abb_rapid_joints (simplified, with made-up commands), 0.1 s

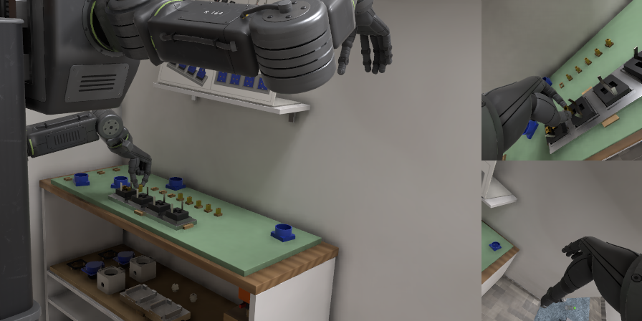R joints -61 82 87 124 85 -81 26, 400 -405 455, 0 0 -100, 100 0 0, 81, tips 13 -10 103, 18 89 104, 3 90 105, -11 90 102, -24 88 86. L joints -17 16 -8 120 3 -65 17, 396 213 80, 1 0 -100, -100 -2 -1, 2, tips 13 -28 104, 13 -50 105, 5 -37 59, -8 -34 52, -18 -33 47. Torso joints 919. Base. Camera -501 -945 550, 72 64 -26, 68 -73 6
T_ROB_R: MoveAbsJ [-60.9,81.5,87.4,124.5,85.1,-80.8,26.4], v10, fine, tool0;
T_ROB_R: g_MoveTo 80.6;
T_ROB_R: Set_thumb [12.5,-10.4,103.3];
T_ROB_R: Set_index [17.7,89.0,104.3];
T_ROB_R: Set_middle [3.3,89.6,105.3];
T_ROB_R: Set_ring [-10.5,89.9,102.2];
T_ROB_R: Set_little [-23.7,87.8,85.8];
T_ROB_L: MoveAbsJ [-16.5,16.3,-7.5,120.5,2.9,-65.2,17.5], v10, fine, tool0;
T_ROB_L: g_MoveTo 2.4;
T_ROB_L: Set_thumb [12.9,-28.4,104.4];
T_ROB_L: Set_index [13.1,-49.7,105.3];
T_ROB_L: Set_middle [5.1,-37.1,58.8];
T_ROB_L: Set_ring [-7.9,-33.9,52.4];
T_ROB_L: Set_little [-17.9,-33.2,47.3];
Set_torso [918.9];
Set_base [0.0,0.0,0.0];

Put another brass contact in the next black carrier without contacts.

T_ROB_L: MoveAbsJ [-16.5,16.2,-7.7,120.0,2.7,-64.8,17.5], v20, fine, tool0;
T_ROB_L: g_MoveTo 0.0;
T_ROB_L: Set_thumb [12.9,-32.4,103.4];
T_ROB_L: Set_index [14.2,-45.6,104.1];
T_ROB_L: Set_middle [5.1,-36.9,58.2];
T_ROB_L: Set_ring [-7.9,-34.0,52.2];
T_ROB_L: Set_little [-17.8,-33.2,47.1];
Set_base [-0.1,0.1,0.0];
